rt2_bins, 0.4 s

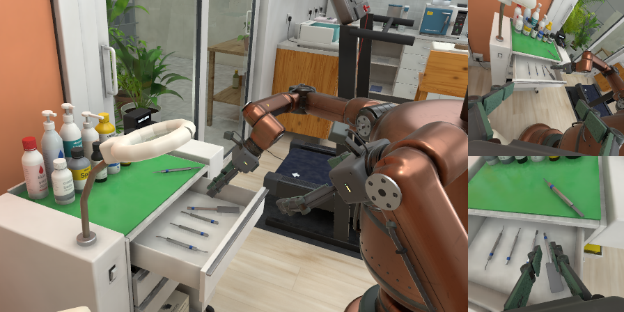R 504 -437 845, 56 -21 -80, -35 -94 1, 23. L 493 36 1129, 10 -80 -60, -90 -32 28, 138. Camera 878 554 1485, -36 -82 -44, -93 37 7

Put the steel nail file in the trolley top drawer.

0 145 110 183 131 130 157 181 128 128 128 128 128 128 0
